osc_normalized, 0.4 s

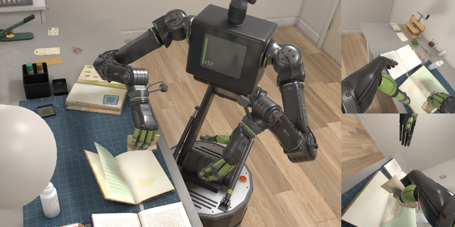R 513 -86 124, 36 2 -93, 51 83 22, 0, tips 14 38 125, 21 50 126, 4 48 126, -13 47 122, -28 49 109. L 538 123 215, 18 -79 -58, -86 -41 29, 96, tips 15 12 123, 21 -106 124, 4 -106 125, -13 -107 122, -28 -104 102. Camera 1280 329 1024, -69 -30 -65, -46 89 8

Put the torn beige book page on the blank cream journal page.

[0.043, 0.093, -0.263, -0.011, 0.087, -0.017, 1.00, 0.000, 0.000, 0.000, 0.000, 0.000, 0.000, 0.000, 0.000, 0.000, 0.000, 0.000, 0.000, 0.000, 0.000, 0.000, 0.000, 0.000, 0.000, 0.000, 0.000, 0.000, -1.00, 0.000, 0.000, 0.000, 0.000, 0.000, 0.000, 0.000, 0.000, 0.000, 0.000, 0.000, 0.000, 0.000, 0.000, 0.000]
